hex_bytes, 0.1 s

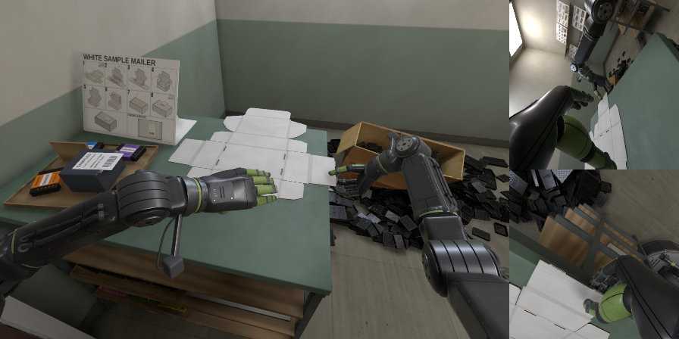R 253 502 520, -92 26 29, 25 97 -7, 13, tips 15 34 124, 21 61 125, 4 62 125, -12 62 122, -28 64 109. L -19 381 321, 18 76 62, -97 24 -1, 96, tips 15 12 123, 21 -106 124, 4 -106 125, -13 -107 122, -28 -104 102. Base. Head 1 42. Camera 1358, 0 67 74, 100 0 0

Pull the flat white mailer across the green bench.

800800800800800800EC580581A7F88007DE7FD8007DC7FE8007DE8007FF7DE800800800800800800800000800800800800800800800800800800800800800800800800800800800800
